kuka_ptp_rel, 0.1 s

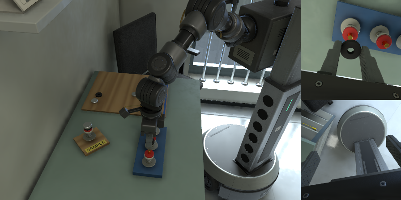R joints 140 -5 -93 112 -60 42 -142, 312 55 1075, 0 0 -100, 0 -100 0, 110. L joints 28 130 -120 73 -6 51 -63, -133 814 934, 0 0 -100, 78 -63 0, 31. Torso joints 637. Base. Camera -642 1152 1616, 64 -42 -64, -53 -85 2

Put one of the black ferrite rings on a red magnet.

L: PTP_REL {A1 0.99, A2 -0.80, A3 -0.77, A4 0.00, A5 0.04, A6 -1.01, A7 0.01}
L: GRIP(25.3)
